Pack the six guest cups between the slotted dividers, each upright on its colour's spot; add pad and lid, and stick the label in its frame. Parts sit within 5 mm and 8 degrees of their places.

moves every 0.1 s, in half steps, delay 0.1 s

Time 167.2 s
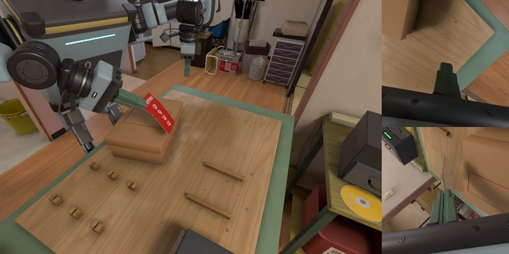C540 R473564353575558530437577511000e360515312 L500577427499600501504499600000e522523500

R487524562507498503500e523516497
R494526532e515516496
R497516512e508514497
R499504502e501506498
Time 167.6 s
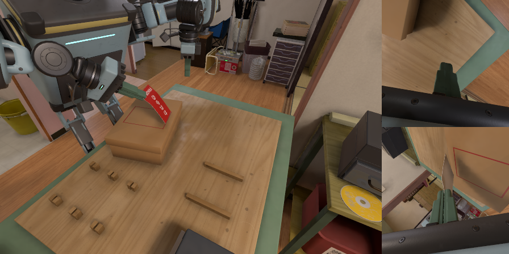C540 R470569367573559534434574513000e364517312 L500577427499600501504499600000e521523500

Re498500499
hold
hold
hold
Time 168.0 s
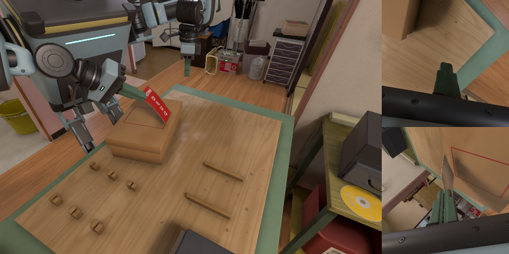C540 R470569368573559534435574513000e365518312 L500577427499600501504499600000e521523500

R491510500 L496500485500496504500
R478522501 L493498468498492508500
R471530502 L488498446497488512500
R468534503 L480498429497482516500
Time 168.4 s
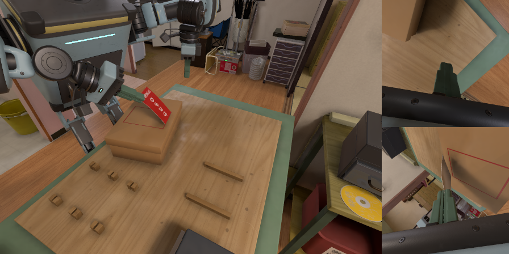C540 R468571368573559534435574513000e363520311 L499576423496600500501500600000e522523497

R470538504e477534492 L478500415497478521500e504496429
R472542503e481534493 L476498408495478520500e500496428
R478544505e489536495 L477502406495478520500e499506427
R485542504e492538494 L478508409494478522500e497514430
